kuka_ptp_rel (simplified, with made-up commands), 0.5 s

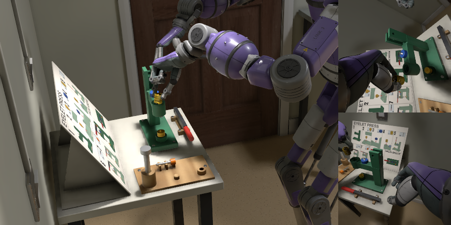R joints 33 58 -22 115 57 -51 43, 472 -212 164, 0 47 -88, 100 0 0, 30, tips 15 25 125, 21 69 125, 4 70 125, -12 70 122. L joints 76 29 -64 103 29 -66 -4, 572 34 197, 48 28 -83, -50 87 1, 11, tips 15 -28 124, 15 -63 126, 6 -45 63, -10 -43 56. Torso joints 470. Base. Camera 832 1398 904, -18 -86 -49, -97 24 -7

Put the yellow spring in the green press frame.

L: PTP_REL {A1 -0.65, A2 -4.44, A3 -1.89, A4 -0.94, A5 -5.52, A6 -1.92, A7 2.09}
L: GRIP(0.0)
